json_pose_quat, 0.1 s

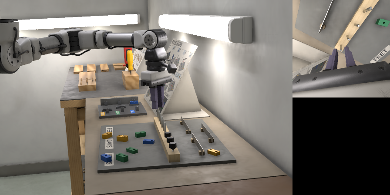R 727 68 79, 0 0 -100, -75 -67 0, 20. Base. Camera 511 -1314 404, 12 97 -21, 99 -14 -5
{"arm": {"position": [0.727, 0.068, 0.079], "rotation": [0.000, 0.913, -0.409, 0.000], "gripper": 0.020}, "base": [0.000, 0.000, 0.000]}

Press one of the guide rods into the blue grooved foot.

{"arm": {"position": [0.727, 0.068, 0.062]}}
